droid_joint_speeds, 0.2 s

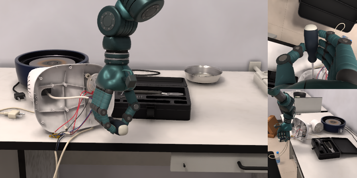R joints -46 41 98 -11 47 -60, 382 439 90, -17 1 -99, -39 92 8, 24, tips 0 -23 145, 35 19 146, 12 19 146, -12 18 146, -35 16 147. Camera -571 403 510, 94 -1 -33, 0 -100 2

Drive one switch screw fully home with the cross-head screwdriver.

[0.26, -0.03, 0.16, -0.51, -0.32, 0.08, 0.93, 0.000, 0.000, 0.000, 0.000, 0.000, 0.000, 0.000, 0.000, 0.000, 0.000, 0.000, 0.000, 0.000, 0.000, 0.000]
